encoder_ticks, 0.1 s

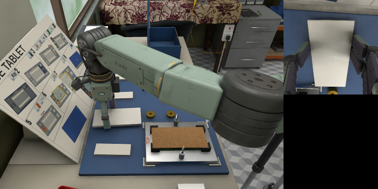R joints -14 103 96 78 76 87 -50, 772 -249 858, 0 0 -100, -21 -98 0, 73. Torso joints 619. Camera 792 234 1333, -20 -74 -64, -96 27 -1
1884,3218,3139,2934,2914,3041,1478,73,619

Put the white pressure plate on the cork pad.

1875,3237,3124,2941,2900,3058,1483,67,619
